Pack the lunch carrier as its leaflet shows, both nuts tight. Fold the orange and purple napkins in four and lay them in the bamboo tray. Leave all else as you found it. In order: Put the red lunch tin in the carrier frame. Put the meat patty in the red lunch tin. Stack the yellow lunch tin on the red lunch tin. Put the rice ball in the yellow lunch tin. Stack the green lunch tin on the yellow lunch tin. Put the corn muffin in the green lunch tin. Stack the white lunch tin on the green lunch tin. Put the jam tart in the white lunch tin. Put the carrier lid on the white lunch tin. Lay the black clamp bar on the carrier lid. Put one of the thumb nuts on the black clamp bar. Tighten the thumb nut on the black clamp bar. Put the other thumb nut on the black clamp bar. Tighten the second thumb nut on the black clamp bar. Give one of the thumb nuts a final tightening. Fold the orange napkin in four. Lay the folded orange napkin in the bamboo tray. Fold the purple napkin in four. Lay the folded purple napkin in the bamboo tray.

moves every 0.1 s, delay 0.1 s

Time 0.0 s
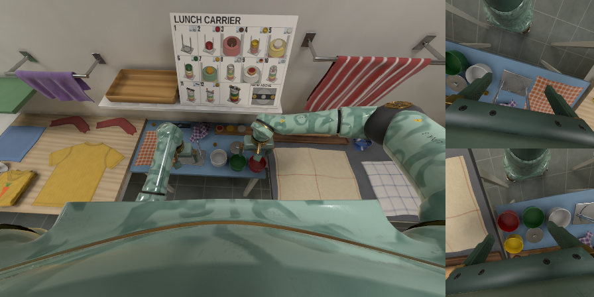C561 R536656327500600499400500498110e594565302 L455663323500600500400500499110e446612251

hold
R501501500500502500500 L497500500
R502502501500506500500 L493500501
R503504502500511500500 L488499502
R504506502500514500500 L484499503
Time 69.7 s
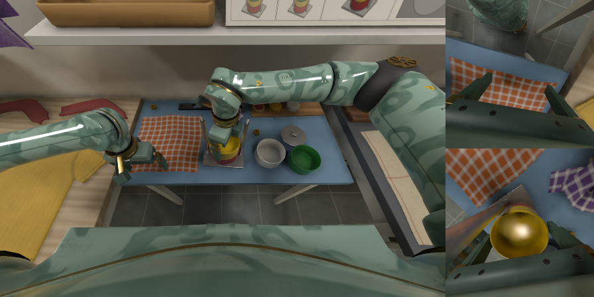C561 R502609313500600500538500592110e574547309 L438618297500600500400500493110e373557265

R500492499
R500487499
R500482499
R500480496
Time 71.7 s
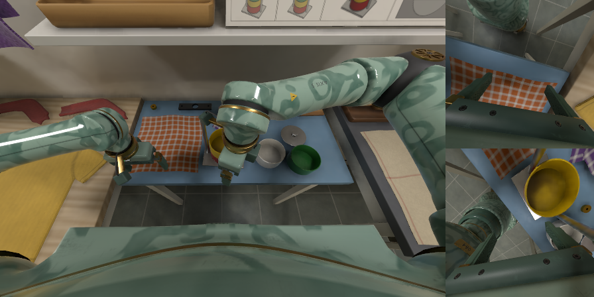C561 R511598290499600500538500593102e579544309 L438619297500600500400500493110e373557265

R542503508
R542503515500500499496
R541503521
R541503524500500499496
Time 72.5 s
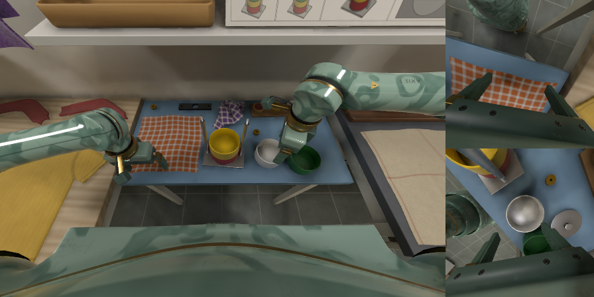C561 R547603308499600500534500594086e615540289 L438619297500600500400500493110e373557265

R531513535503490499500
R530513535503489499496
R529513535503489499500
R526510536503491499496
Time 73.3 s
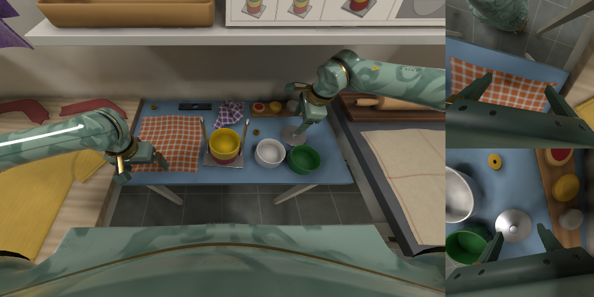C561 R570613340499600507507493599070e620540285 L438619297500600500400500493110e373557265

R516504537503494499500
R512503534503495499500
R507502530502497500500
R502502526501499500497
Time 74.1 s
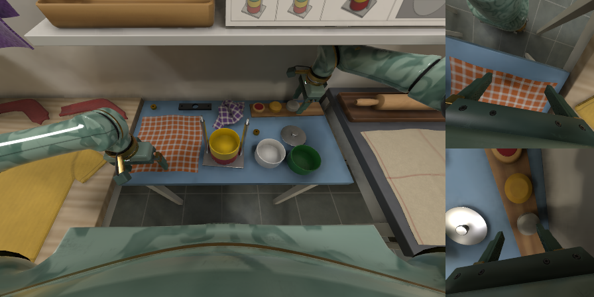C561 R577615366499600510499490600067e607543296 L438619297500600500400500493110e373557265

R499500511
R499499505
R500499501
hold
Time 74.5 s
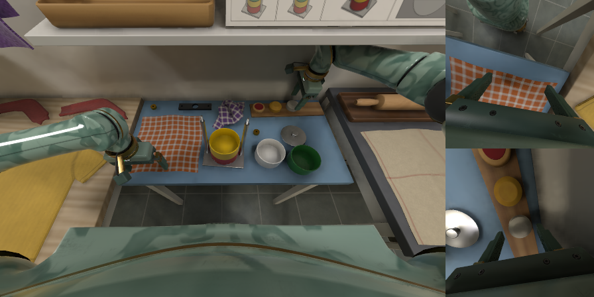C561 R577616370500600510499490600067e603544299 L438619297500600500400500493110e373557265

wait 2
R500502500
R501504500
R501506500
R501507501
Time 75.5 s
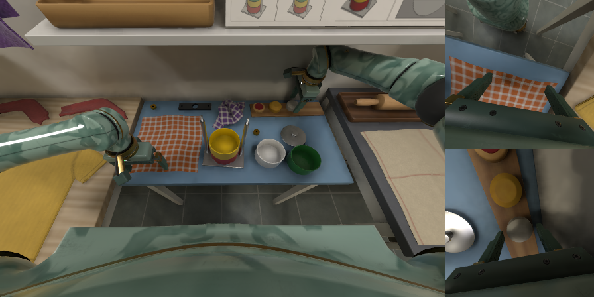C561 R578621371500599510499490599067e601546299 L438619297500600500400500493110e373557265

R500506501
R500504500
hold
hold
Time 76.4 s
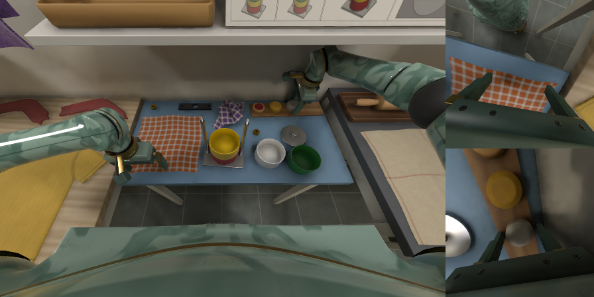C561 R578623371500599510499490599067e600548299 L438619297500600500400500493110e373557265

R500499500500500500497
R500500500
R500500500500500500497
hold
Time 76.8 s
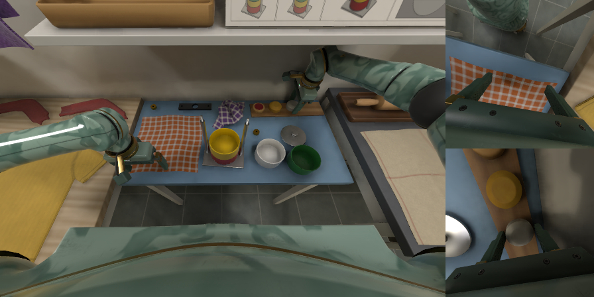C561 R578623371500599511499489599061e600548299 L438619297500600500400500493110e373557265

R500499499500500500497
hold
R500499500500500500497
hold
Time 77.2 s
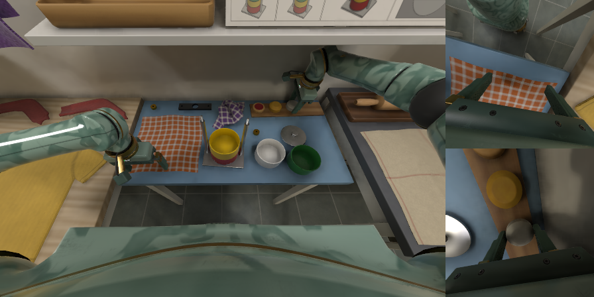C561 R578623371500599511499489599055e600548299 L438619297500600500400500493110e373557265

hold
hold
R500496499
R500492498500500500497
R500488497500500500496
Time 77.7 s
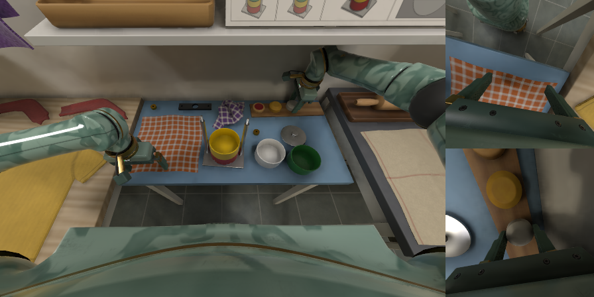C561 R578623371500599511499489599053e601548299 L438619297500600500400500493110e373557265

R500485494500500500509
R498485485500500500509
R495487475
R493489467
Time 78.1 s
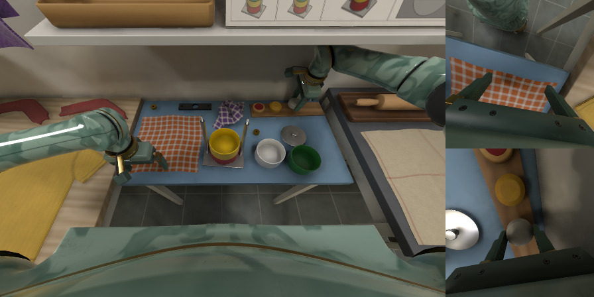C561 R577617367500599511499489599052e605544297 L438619297500600500400500493110e373557265

R491491463
R487492459498504500500
R483491456496507500500
R480491454495509501500
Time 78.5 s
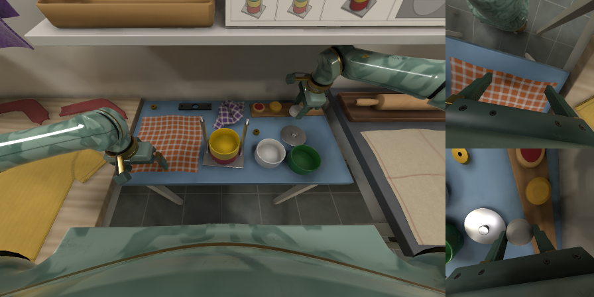C561 R574614354500599511500489599052e615541290 L438619297500600500400500493110e373557265

R479491454495510501500
R478490454495511501500
R476488455496511501500
R473486458497510500500
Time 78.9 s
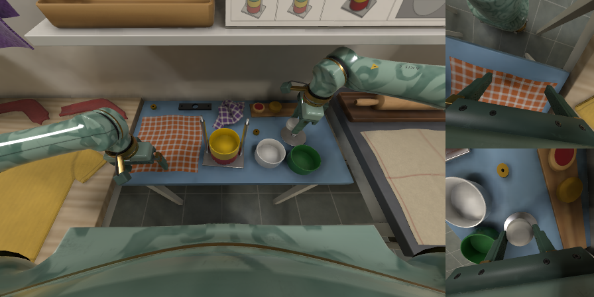C561 R564609332500600504516496599052e619539285 L438619297500600500400500493110e373557265

R471484460498509500500
R470483461498509500500
R469484462498509500500
R467486465498507501500
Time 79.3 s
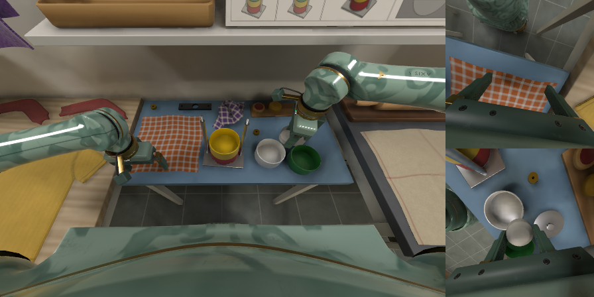C561 R554603316501600502529498596052e618538286 L438619297500600500400500493110e373557265

R465489468499505501500
R463493473
R461497477499501500500
R459498479
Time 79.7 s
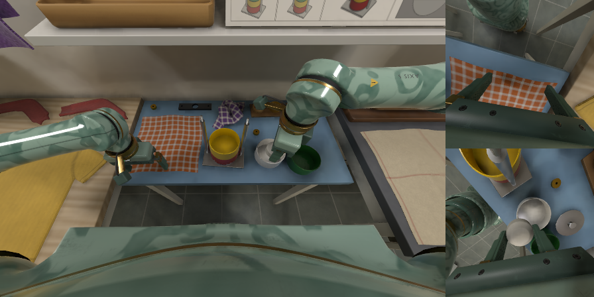C561 R537598300501600501538499593052e609539295 L438619297500600500400500493110e373557265

R459498480
R460498485
R461499491
R463499498
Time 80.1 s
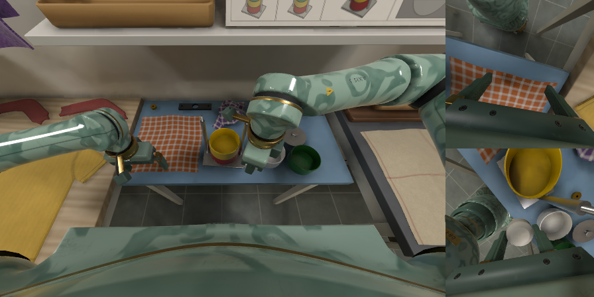C561 R521597292501600500538500592052e590541305 L438619297500600500400500493110e373557265

R465499504
R472499513
R481499521
R491500526
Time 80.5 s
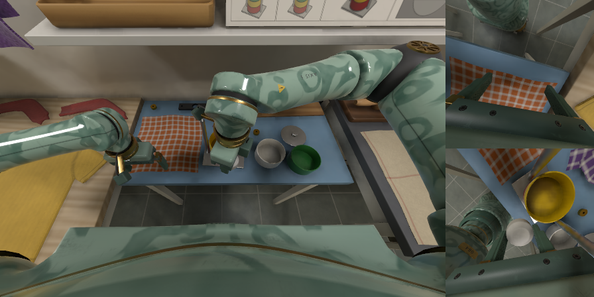C561 R505597293501600500538500593052e574541310 L438619297500600500400500493110e373557265

R498500527
R501499528
R502500527
R502506522e503505499
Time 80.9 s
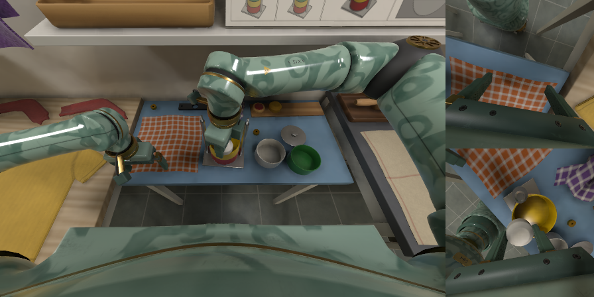C561 R502597304501600500538500593052e574539310 L438619297500600500400500493110e373557265

R502512515
R501516508
R501518502
R500516499
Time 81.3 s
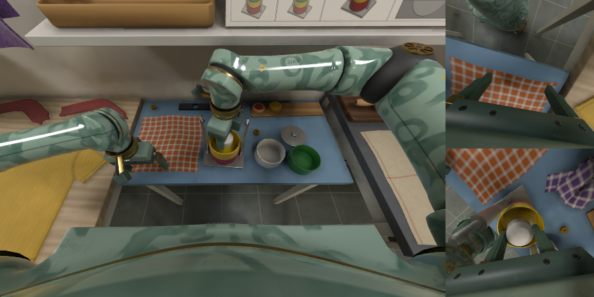C561 R502602313501600500538500593052e574543310 L438619297500600500400500493110e373557265

R500513499
R500510499
R500507500
R500504500
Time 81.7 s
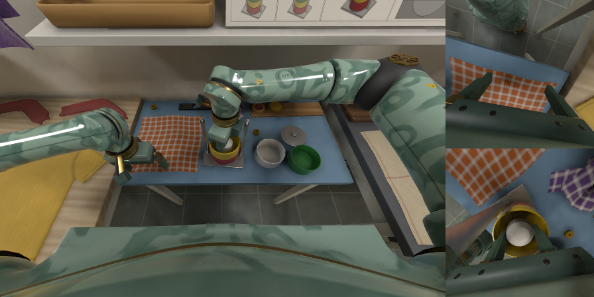C561 R502608313501600500538500593052e574546309 L438619297500600500400500493110e373557265

R500503499
hold
hold
hold
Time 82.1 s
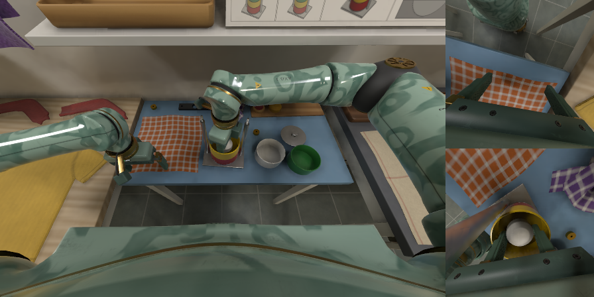C561 R502610313501600500538500593052e574547309 L438619297500600500400500493110e373557265

R500499500500500500510
R500499500500500500506
hold
hold
hold
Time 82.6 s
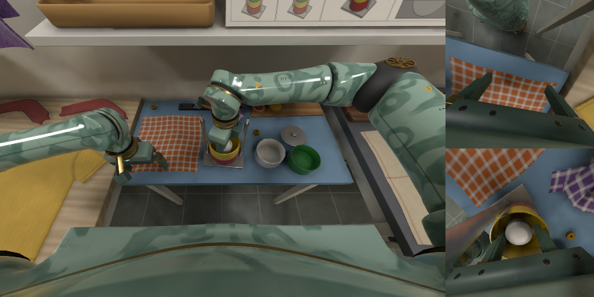C561 R502610313501600500538500593058e574547309 L438619297500600500400500493110e373557265

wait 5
R501497500
R501493500
R500487500
R500481500
R500479497500500501500
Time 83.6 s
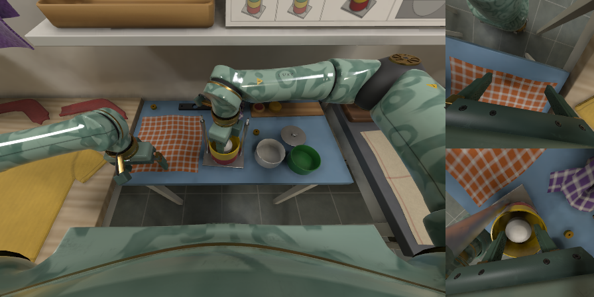C561 R502607313500600500538500593058e574545309 L438619297500600500400500493110e373557265

R499480492
R499484483
R498493472
R497499466
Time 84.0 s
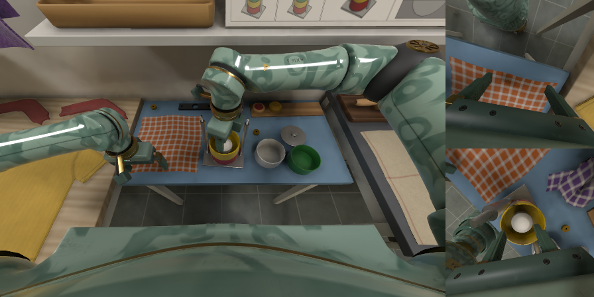C561 R502599310499600500538500593058e575541310 L438619297500600500400500493110e373557265

R497500465
R498500469
R498500476
R499500484
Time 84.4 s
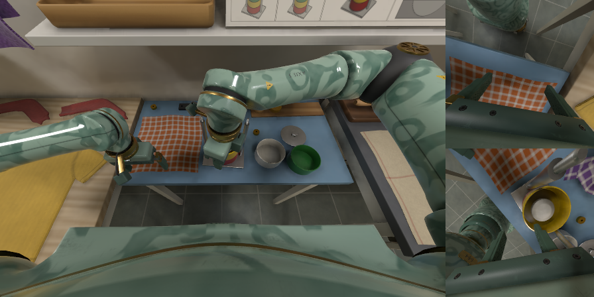C561 R501598295499600500538500593058e572542310 L438619297500600500400500493110e373557265

hold
hold
hold
hold
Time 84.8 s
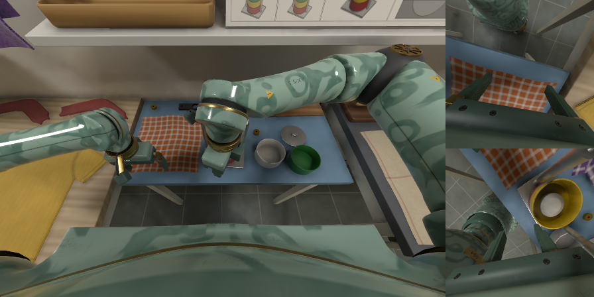C561 R501598291500600500538500593058e571543310 L438619297500600500400500493110e373557265

R509499497500500500540e508504499
R520499494500500500540
R532501496500500500538
R540502499
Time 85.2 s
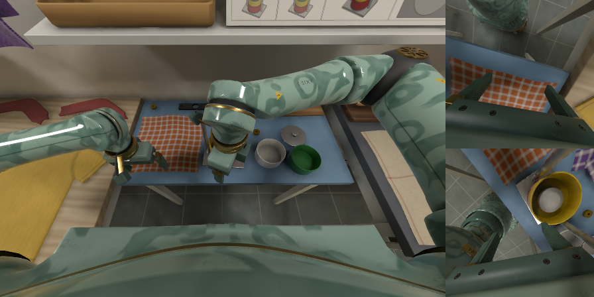C561 R505598290499600500538500593098e575543309 L438618297500600500400500493110e373557265

R544502502
R545503506
R546506510
R546509513
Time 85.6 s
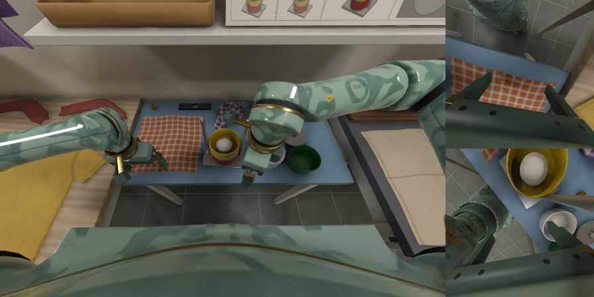C561 R524599291499600500538500593110e596542303 L438618297500600500400500493110e373557265

R546510515
R546510515
R543510514501500499500
R540510512
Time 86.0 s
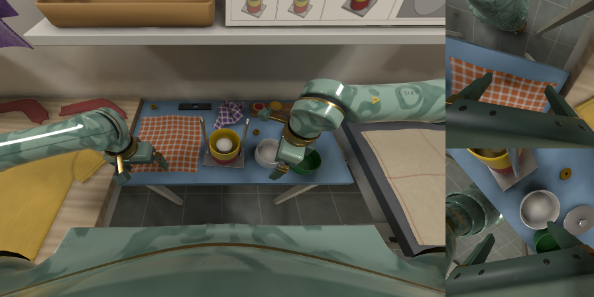C561 R544603298499600499538501593110e616541288 L438618297500600500400500493110e373557265

R536509509
R532509507
R531510507
R530510506
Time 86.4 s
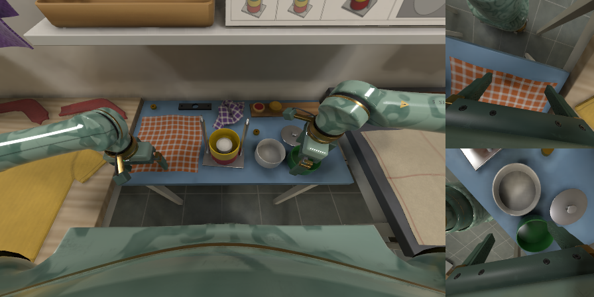C561 R560608302499600500538500593110e627541275 L438618297500600500400500493110e373557265

R524507504
R517505503
R508502502
R502500501
